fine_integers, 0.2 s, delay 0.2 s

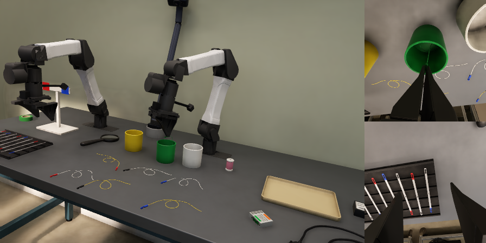R 396 -296 922, -1 -1 -100, -4 100 -1, 75. L 245 183 910, 16 -11 -98, 54 84 -1, 4. Camera 1143 604 1229, -89 -37 -26, -40 91 9
39643,-29602,92168,580,-31281,186,7500,24497,18340,90959,8217,28361,-934,371

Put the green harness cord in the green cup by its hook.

39642,-29592,92168,585,-31281,186,7500,24508,18369,89626,8229,28373,-928,0
